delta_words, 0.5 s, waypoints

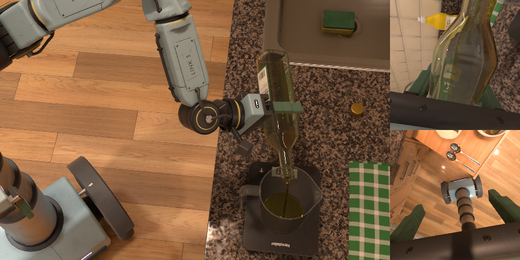R -363 892 272, 0 100 0, -79 0 -62, 110. L 146 1112 593, 89 41 20, -42 91 4, 61. Camera 1314, -4 89 45, 100 5 0

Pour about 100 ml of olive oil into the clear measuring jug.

R left 1 L left 1 up 1 tipaway 0 close 10
